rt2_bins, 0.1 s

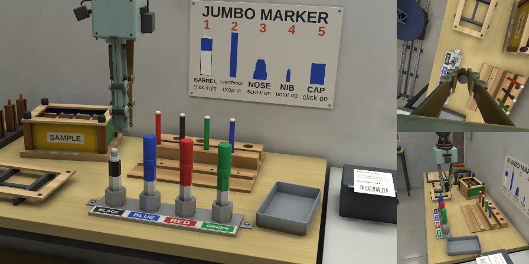R 797 -200 174, -1 0 -100, 99 16 -1, 23. Camera -163 -594 508, 92 23 -33, 25 -97 2

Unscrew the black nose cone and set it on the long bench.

0 135 128 123 128 129 99 254
